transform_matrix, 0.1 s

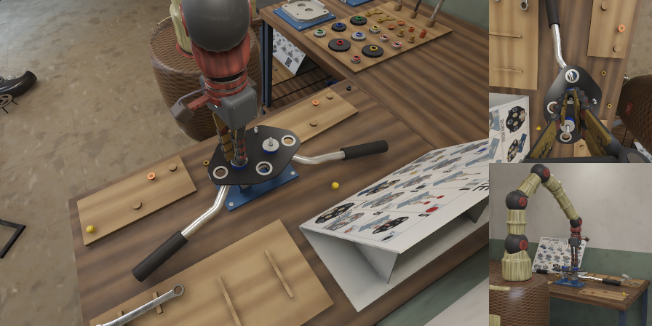R 496 -97 998, -1 0 -100, -98 -18 1, 13. Camera 807 -197 1422, -54 20 -82, 43 90 -7
matrix: 0.177 -0.984 -0.008 0.496 -0.984 -0.177 0.001 -0.097 -0.002 0.008 -1.000 0.998; gripper: 0.013

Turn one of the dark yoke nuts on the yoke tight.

matrix: -0.297 -0.955 -0.008 0.495 -0.955 0.297 0.004 -0.098 -0.002 0.009 -1.000 0.999; gripper: 0.000
